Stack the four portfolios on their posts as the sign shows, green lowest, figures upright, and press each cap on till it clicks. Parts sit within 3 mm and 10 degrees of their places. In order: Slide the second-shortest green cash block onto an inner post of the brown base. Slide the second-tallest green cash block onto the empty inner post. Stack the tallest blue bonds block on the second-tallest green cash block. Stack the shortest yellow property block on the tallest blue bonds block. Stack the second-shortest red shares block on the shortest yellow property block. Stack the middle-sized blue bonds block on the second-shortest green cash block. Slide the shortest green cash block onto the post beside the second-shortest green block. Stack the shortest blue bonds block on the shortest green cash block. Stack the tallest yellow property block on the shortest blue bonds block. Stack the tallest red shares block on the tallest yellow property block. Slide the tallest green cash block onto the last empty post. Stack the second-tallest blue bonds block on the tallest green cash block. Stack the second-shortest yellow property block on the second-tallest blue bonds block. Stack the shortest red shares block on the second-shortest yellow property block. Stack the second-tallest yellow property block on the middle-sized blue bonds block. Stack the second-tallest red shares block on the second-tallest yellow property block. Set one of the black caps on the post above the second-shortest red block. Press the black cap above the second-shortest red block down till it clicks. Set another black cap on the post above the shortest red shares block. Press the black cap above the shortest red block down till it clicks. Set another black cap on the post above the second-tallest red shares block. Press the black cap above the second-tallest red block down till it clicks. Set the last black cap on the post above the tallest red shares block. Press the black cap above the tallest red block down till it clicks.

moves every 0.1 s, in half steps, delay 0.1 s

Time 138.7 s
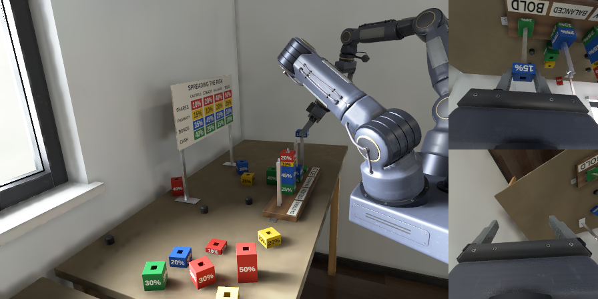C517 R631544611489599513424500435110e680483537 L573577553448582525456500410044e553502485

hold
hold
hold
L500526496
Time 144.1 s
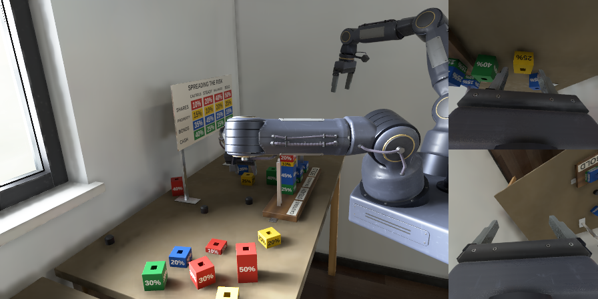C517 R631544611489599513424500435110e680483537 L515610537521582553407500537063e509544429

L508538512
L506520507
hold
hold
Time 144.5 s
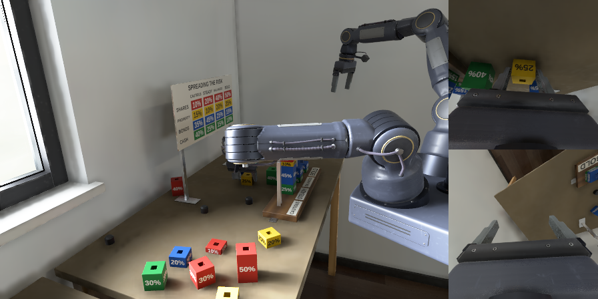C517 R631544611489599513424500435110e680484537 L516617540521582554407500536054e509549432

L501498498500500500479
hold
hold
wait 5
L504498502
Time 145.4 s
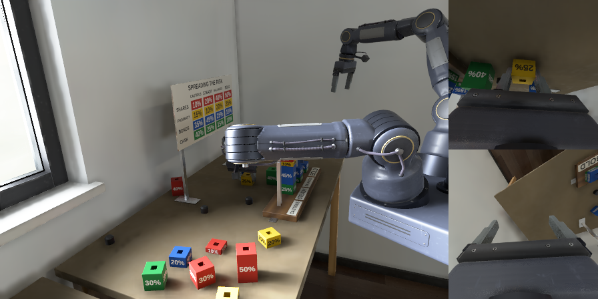C517 R631544611489599513424500435110e680484537 L516617540521582554407500536044e509550432

hold
hold
hold
L506474501500490500500
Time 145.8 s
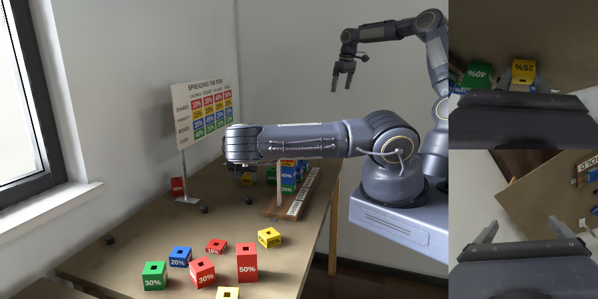C517 R631544611489599513424500435110e680484537 L516617540521582553407500536044e509549433

L512446503500478500500
L528430506499470502500
L543426511500466500500e517400516
L555424514500462500500e524398524
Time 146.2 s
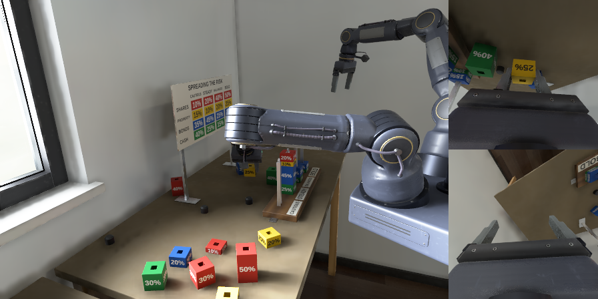C517 R631544611489599513424500435110e680484537 L521604542510582556401500517044e511532434

L560428513500462500500
L564430513500462500500
L564432513501462498500
L568430515501460498500
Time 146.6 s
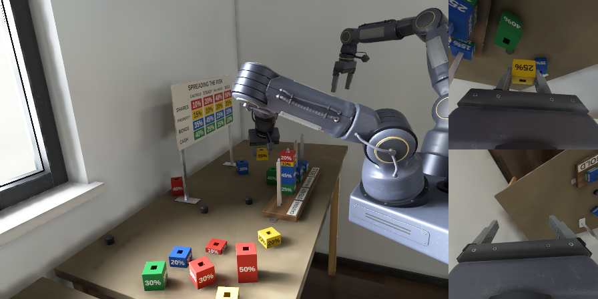C517 R631544611489599513424500435110e680483537 L534589545493582557401500489044e520511442

L569432513500460500500e545444546
L569432513500460500500
L569434513501460498500
L569436513501460498500
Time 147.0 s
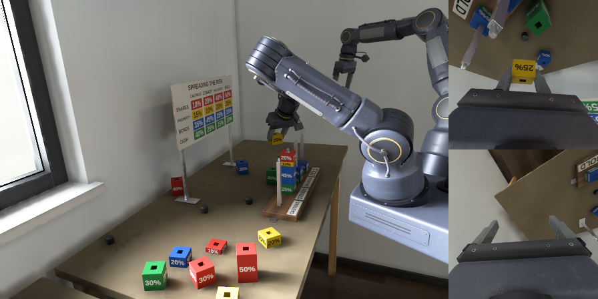C517 R631544611489599513424500435110e680483537 L549575548478582553408500461044e530499452

L568440510500462500500
L564448509500462500500
L561454510500462500500
L558464508500462500500
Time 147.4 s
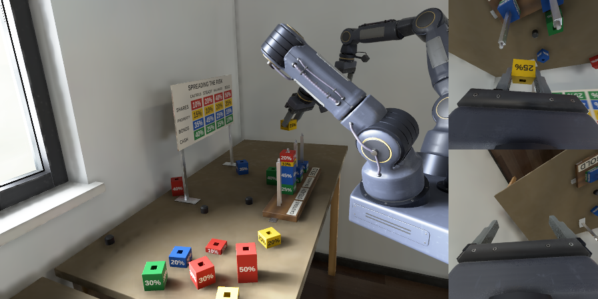C517 R631544611489599513424500435110e680483537 L561565551465582546421500439044e538494460

L552476506500462500500e546502560
L544496504500462500500
L536514503500464500500
L522534499500466500500
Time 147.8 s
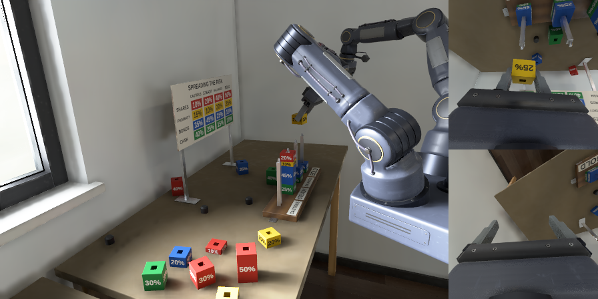C517 R631544611489599513424500435110e680483537 L572563553453582532444500417044e551494476

L511548496502470501500
L502538496502482501500
L501516498
hold
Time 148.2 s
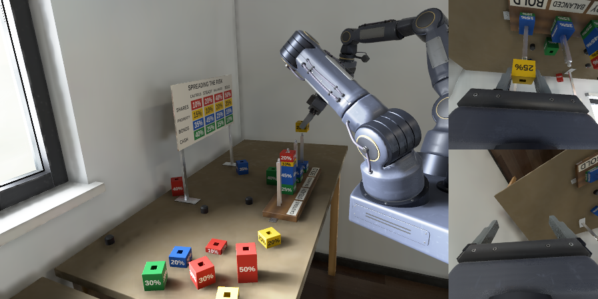C517 R631544611489599513424500435110e680483537 L574570553448582526456500410044e554498483

L500500496
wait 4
L499498497
L497498497
hold
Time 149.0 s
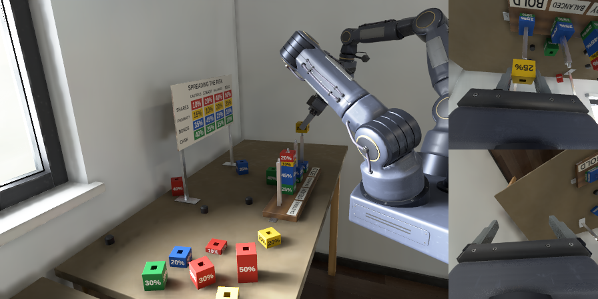C517 R631544611489599513424500435110e680483537 L574570553448582526456500410044e554497482

hold
hold
L501500498500498500500
L501506498499498497500
L499510497
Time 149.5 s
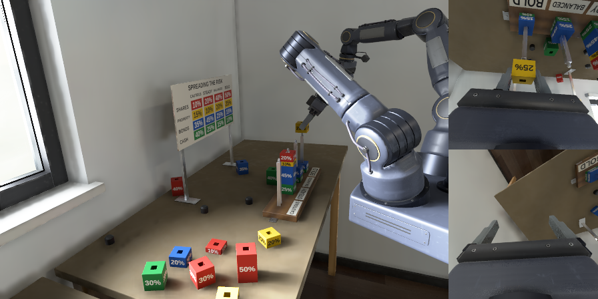C517 R631544611489599513424500435110e680483537 L573570553448582525456500410044e554498482

L499510497
L500508496
L500508496
L499510497e495512507
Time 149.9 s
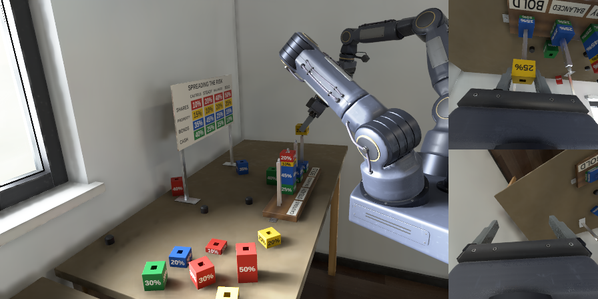C517 R631544611489599513424500435110e680483537 L573573553449582525456500410044e554498483

L499510497
L499510497
L501508498
L501508498
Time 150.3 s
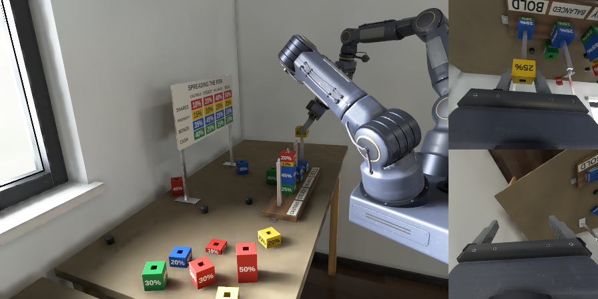C517 R631544611489599513424500435110e680483537 L573575553449582525457500410044e553500484

hold
hold
hold
L499520497
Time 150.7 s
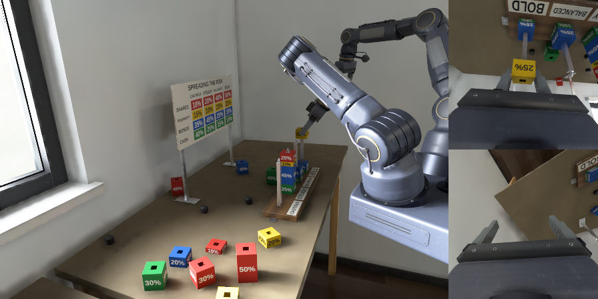C517 R631544611489599513424500435110e680483537 L573576553449582525457500410044e553501484

L499544497
L499562497
L502570496e497538527
L502572496e497542527
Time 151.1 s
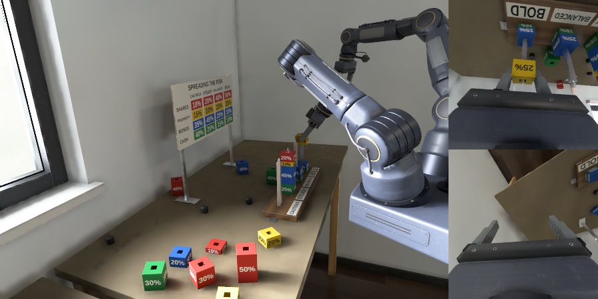C517 R631544611489599513424500435110e680483537 L573584553449582525457500410044e553504487

L499570497e499540526
L499560497e501534522
L502546496500500500519e501528518
L500526496
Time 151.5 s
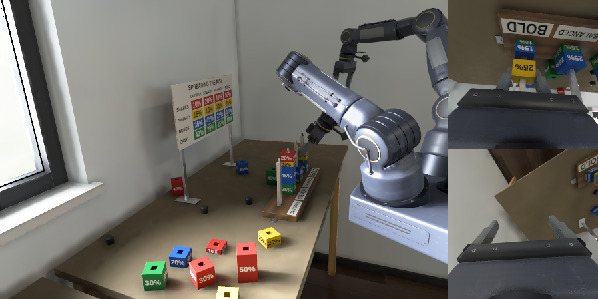C517 R631544611489599513424500435110e680483537 L573600553449582525457500410044e553513493

hold
hold
hold
hold
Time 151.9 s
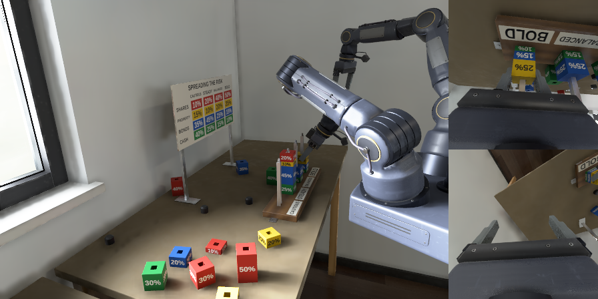C517 R631544611489599513424500435110e680483537 L573603553449582525457500410044e553514494

hold
hold
hold
hold
L500468500
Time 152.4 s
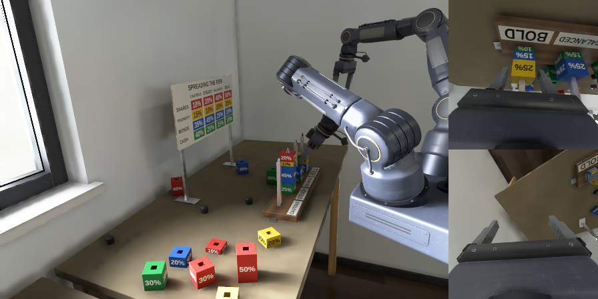C517 R631544611489599513424500435110e680483537 L573603552449582524457500410063e553514494

L501434498501498498500
L501406498499498497500
L498398495499498497500e494454464
L494394484498496495500e489454456
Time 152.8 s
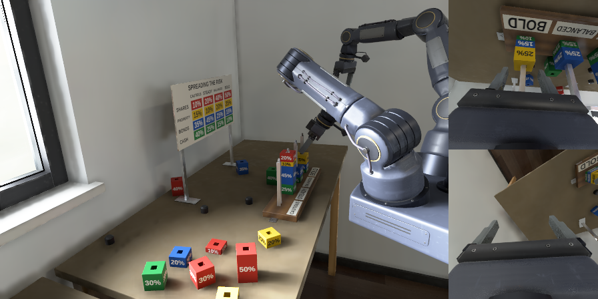C517 R631544611489599513424500435110e680483537 L573591553449583524457500410063e553507490

L486400468498494495500e484452447
L472422444496494494500e473452433
L461446419495494491500e463456420
L454476405495492491500e460464412
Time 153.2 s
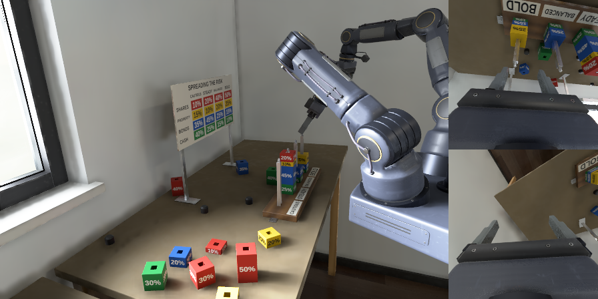C517 R631544611489599513424500435110e680483537 L571571546452585521460500408063e549497478

L452494400496490489500e463468407
L452504400496492489500e470472406
L452504400495492491500e479470399
L451504397495492491500e491470393
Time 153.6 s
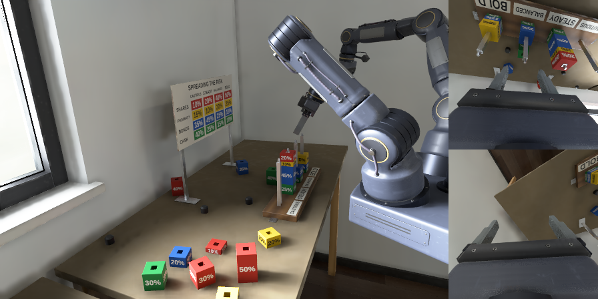C517 R631544611489599513424500435110e680483537 L561568526458589516466501406063e542489457

L451504397496490489500e505468386
L452504400496492489500e522466387
L454504401496492489500e543462388
L453504398496492489500
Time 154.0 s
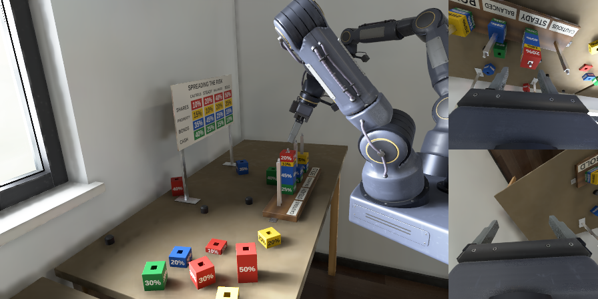C517 R631544611489599513424500435110e680484537 L551569504463592511471500404063e544482433

L453502398498492490500
L453502398497492492500
L453502398495492491500
L453502403496492489500
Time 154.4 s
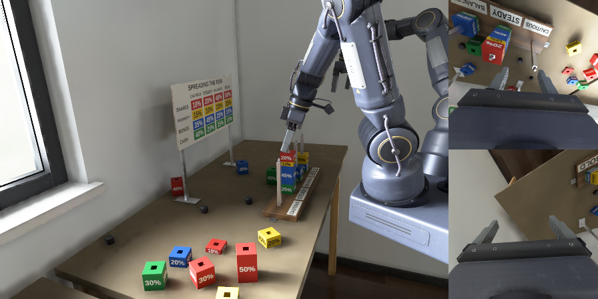C517 R631544611489599513424500435110e680484537 L540570480470595507478500403063e574469412

L451502399498492490500
L452502400498492490500
L455502399498492490500
L454504401498494490500
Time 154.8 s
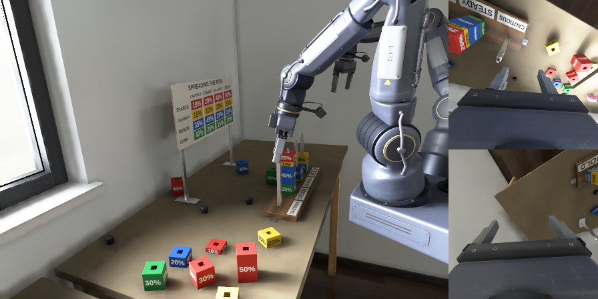C517 R631544611489599513424500435110e680484537 L531571462477597505483501401063e587467412

L454504401496494489500
L453504398496492489500
L454502401498492490500
L454502401498492490500
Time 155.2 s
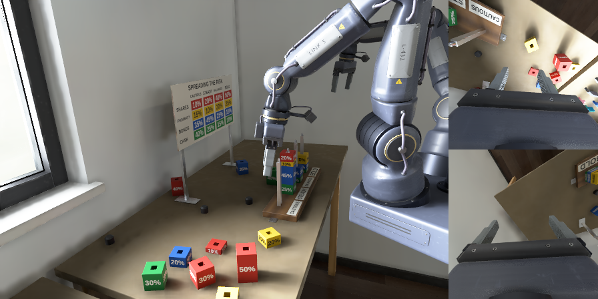C517 R631544611489599513424500435110e680484537 L520572438485599502490501401063e587467413

L453504398496492489500
L455508399498494490500
L455514404498494490500
L460534412498492490500
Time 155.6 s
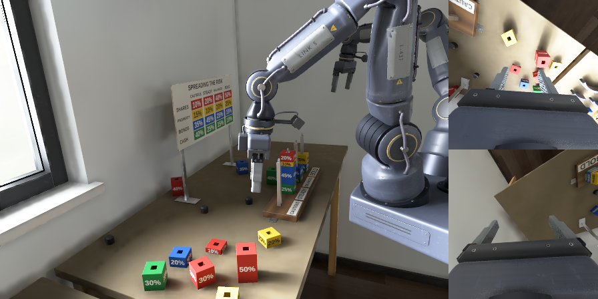C517 R631544611489599513424500435110e680484537 L511573416493600501495501400063e576469413

L467556426498492490500
L480570452499494493500
L492572474500496496500
L499546493499498497500
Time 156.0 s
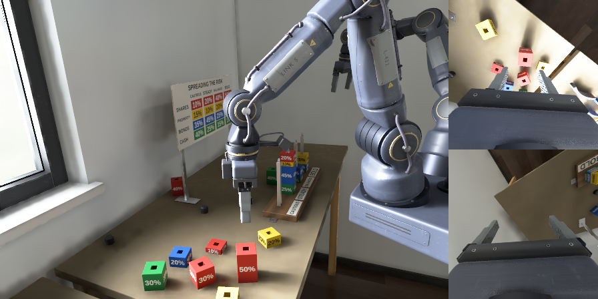C517 R631544611489599513424500435110e680484537 L505584404499600500500500400063e563473412

L503518499
L502502501
hold
hold
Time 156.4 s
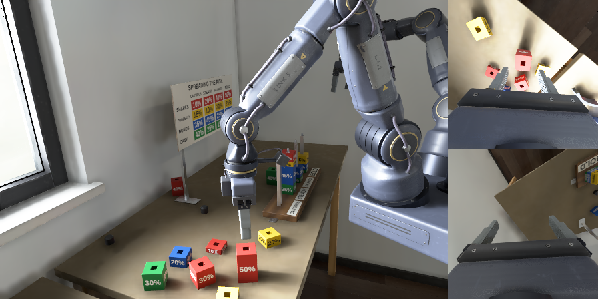C517 R631544611489599513424500435110e680484537 L505590403500600500501500400063e558475411

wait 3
L504498502
hold
hold
L501500498
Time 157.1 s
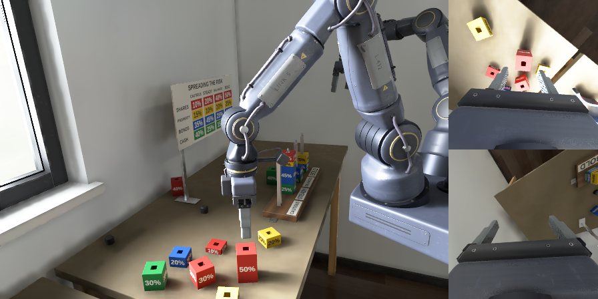C517 R631544611489599513424500435110e680484537 L505590403500600500501500400063e558475411

hold
L501512498
L503532499
L503552499
L501560498500502500500
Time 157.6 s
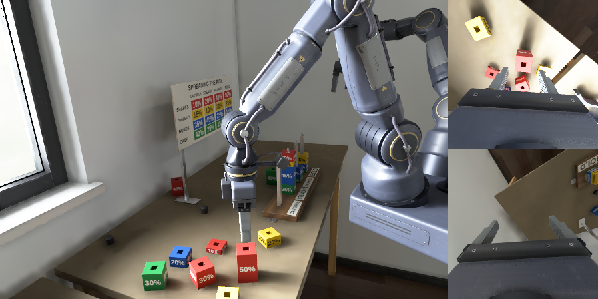C517 R631544611489599513424500435110e680484537 L505593403500600500501500400063e556476411

L503558499502502501491
L503550497
L503534499e478518490
L501514498e491510491
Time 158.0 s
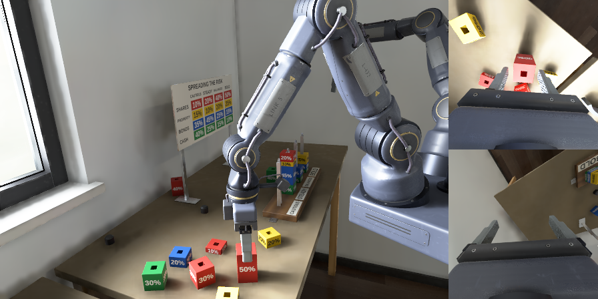C517 R631544611489599513424500435110e680484537 L505606403500600500500500400063e547482410

hold
hold
L502498501500500500479
hold
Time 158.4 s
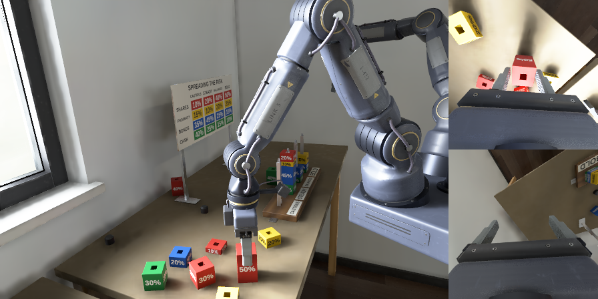C517 R631544611489599513424500435110e680484537 L505608403500600500500500400054e546483408

hold
hold
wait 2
L510468498
L521434498500502500500
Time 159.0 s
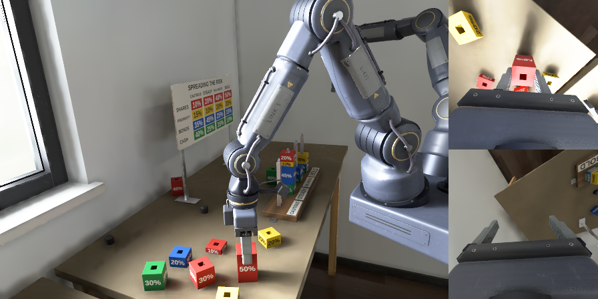C517 R631544611489599513424500435110e680484537 L505608403500600500500500400044e546483409

L529408500
L533396504500502500500
L537392510500504500500
L541398520
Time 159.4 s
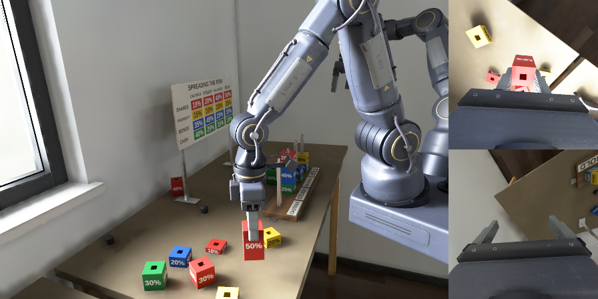C517 R631544611489599513424500435110e680484537 L510590403500600500499500400044e562473411

L543404537500506500500
L545412551501506498500
L548426565501506498500
L549440581500508500500
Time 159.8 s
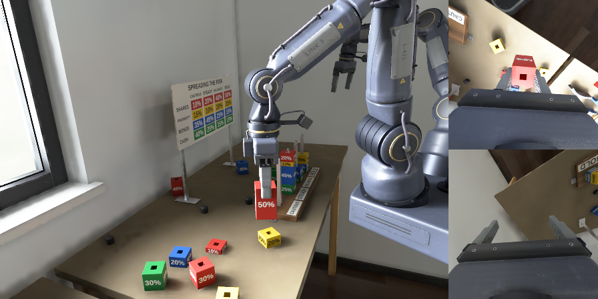C517 R631544611489599513424500435110e680484537 L519570411500600500495500400044e584467415

L547458591500508500500e558498502
L544472598501508498500
L542484602503508499500
L541490604503508499500
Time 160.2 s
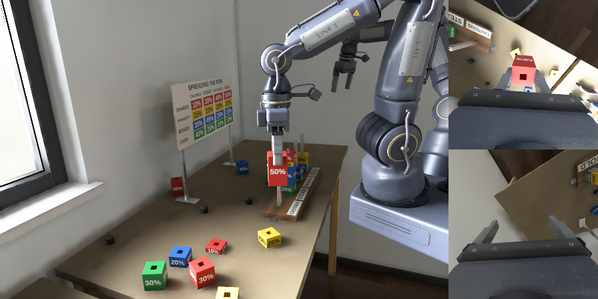C517 R631544611489599513424500435110e680484537 L529559433500600499488499401044e598467414

L543492605503508499500
L541494606502508501500
L540496607502508501500
L540496607503508499500
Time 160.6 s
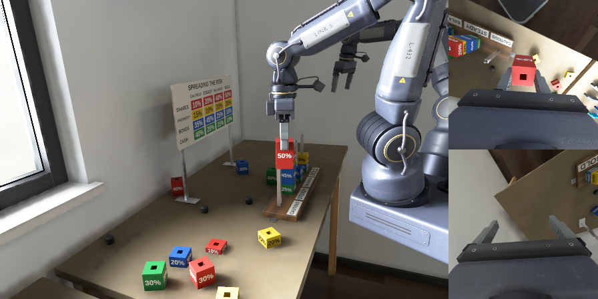C517 R631544611489599513424500435110e680484537 L537558453499600499483499401044e596467412

L542494608503508499500
L541494610503508499500
L540494607503508499500
L541494606503508499500
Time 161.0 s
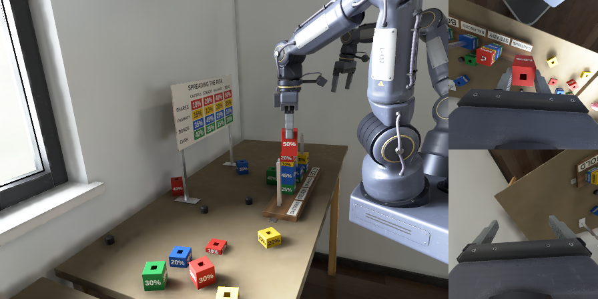C517 R631544611489599513424500435110e680484537 L545557476499600499477499403044e579469412

L541494606501508498500
L542494608501508498500e363562586
L541494604502508501500e404556602
L544494603502508501500
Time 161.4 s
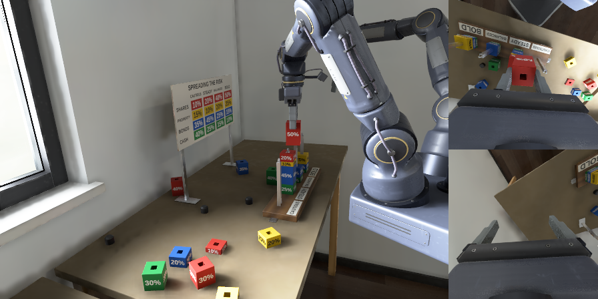C517 R631544611489599513424500435110e680484537 L553556499500600499471500404044e548479423

L542494602502508501500
L543494605502508501500
L541494604502508501500
L541496604501508498500e509542613
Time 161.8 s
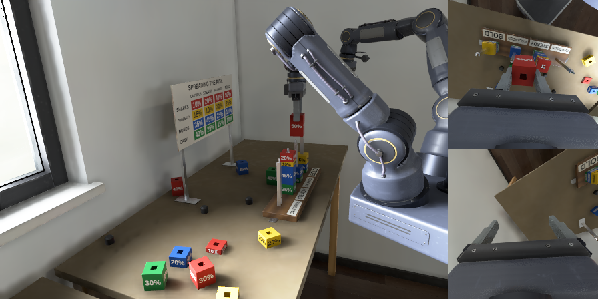C517 R631544611489599513424500435110e680484537 L562555522500600500466500406044e539488447

L541502604501508498500e519546611
L539508600502508501500e530544605
L533520583502508501500
L524530563502508501500
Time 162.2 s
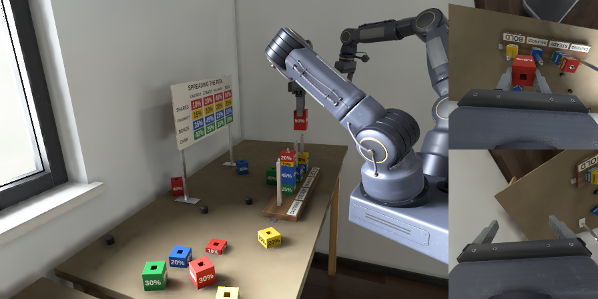C517 R631544611489599513424500435110e680484537 L570555544500600499460500408044e543497471

L513524534
L502510510
L499500497
hold
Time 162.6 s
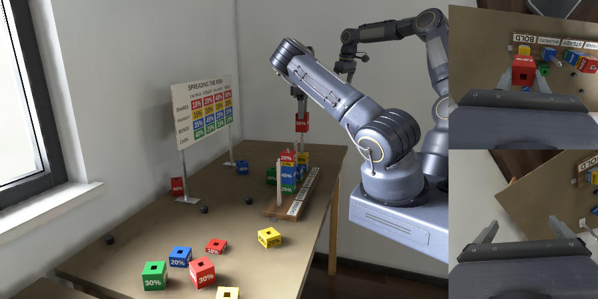C517 R631544611489599513424500435110e680483537 L573560554500600500457500410044e546502480

hold
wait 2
L498498495
hold
L498498495
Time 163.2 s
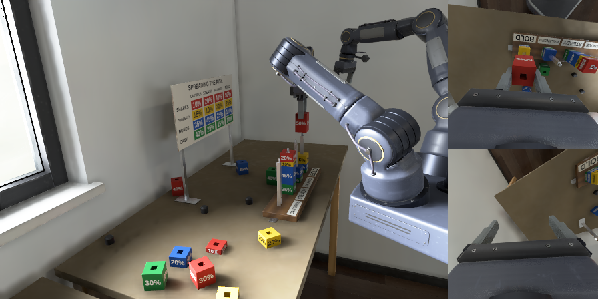C517 R631544611489599513424500435110e680483537 L573561553500600500457500410044e546501479

L500498496
hold
hold
L502500496
L502504496
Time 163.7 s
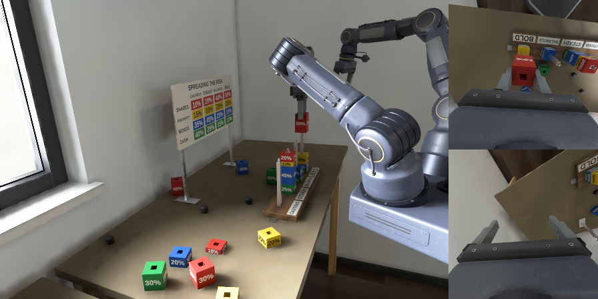C517 R631544611489599513424500435110e680483537 L573561553500600500457500410044e546501479

L502508496
L499510497501500498500
L499510497
L499510497
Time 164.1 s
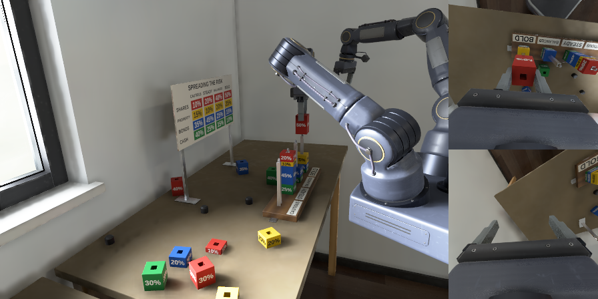C517 R631544611489599513424500435110e680483537 L573562553500600500457500410044e545502479

L502510496
L501510498
L499510497
L499510497
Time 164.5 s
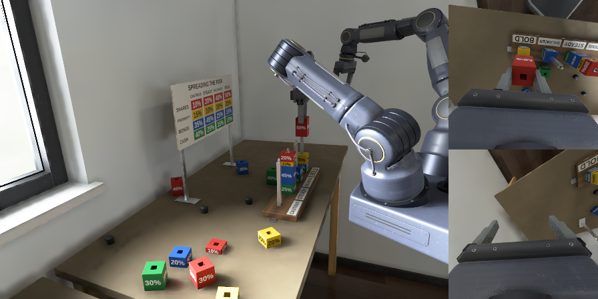C517 R631544611489599513424500435110e680483537 L573565553501600500457501410044e545503479

L499506497
L499502497
hold
hold
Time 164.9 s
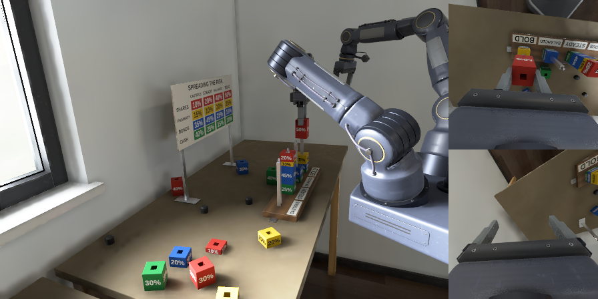C517 R631544611489599513424500435110e680483537 L573567553501600500457501410044e544503479

hold
L502518496
L502540496e490520509
L499558497e488528512
